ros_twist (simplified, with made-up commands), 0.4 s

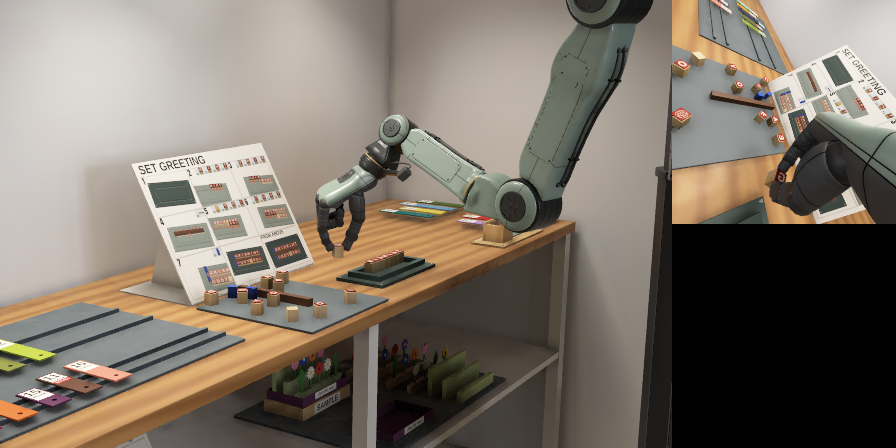R 525 -335 938, 3 -13 -99, 99 17 1, 6, tips 19 39 149, 21 73 150, 8 53 78, -13 51 69. Base. Camera 586 1801 1419, -3 -98 -20, -100 2 1

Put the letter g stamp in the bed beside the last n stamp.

twist: {linear: {x: -0.080, y: -0.053, z: -0.017}, angular: {x: -0.01, y: 0.01, z: -1.09}}
gripper: {position: 0.000}
thumb: {thumb_x: 0.000, thumb_y: 0.000, thumb_z: 0.000}
index: {index_x: 0.000, index_y: 0.000, index_z: 0.000}
middle: {middle_x: 0.000, middle_y: 0.000, middle_z: 0.000}
ring: {ring_x: 0.000, ring_y: 0.000, ring_z: 0.000}
cmd_vel: {linear: {x: 0.000, y: 0.000}, angular: {z: 0.000}}
